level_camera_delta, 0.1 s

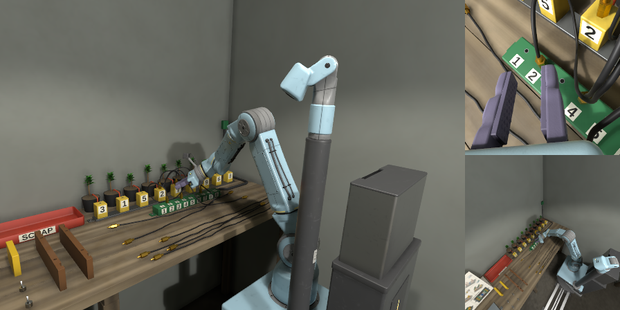R -206 398 1110, -86 50 -9, -10 0 99, 24. Base. Camera 510, 1 23 97, 100 -5 0

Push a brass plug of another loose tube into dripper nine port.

R518443492505500493500 B500500500
